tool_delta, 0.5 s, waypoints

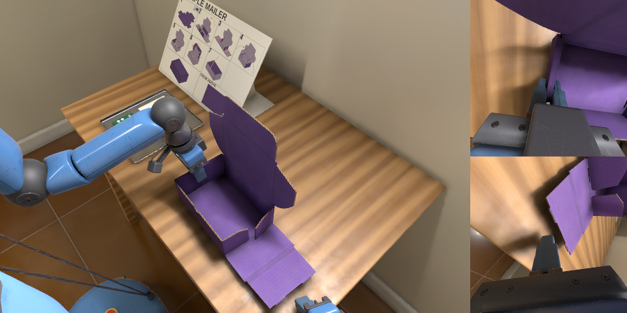R 140 746 218, -22 71 67, -22 -71 67, 0. L -99 720 538, 20 98 2, 59 -10 -80, 13. Base. Camera 774, 0 77 64, 100 0 0

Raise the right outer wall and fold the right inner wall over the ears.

R513542516500500500520 L500501500501501500487 B500500500
